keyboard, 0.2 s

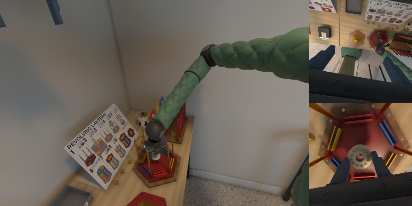R -51 623 546, -6 98 19, 94 0 33, 49. L -267 -36 361, 0 100 0, 39 0 92, 110. Base. Camera 710, -5 48 88, 100 9 0

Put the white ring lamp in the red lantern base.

R> f14 x8
